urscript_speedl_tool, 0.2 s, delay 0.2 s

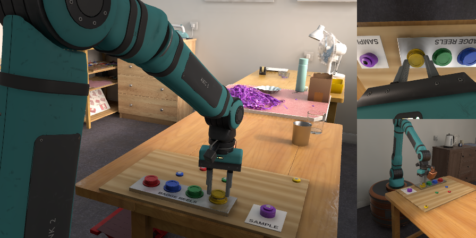R 122 459 864, 0 100 0, -97 0 22, 39. Camera 508, 1 29 96, 100 -3 0

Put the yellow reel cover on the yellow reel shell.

speedl(in_tool([0.001, 0.004, 0.000, 0.00, 0.00, 0.00]), a=5)
rq_move(130)
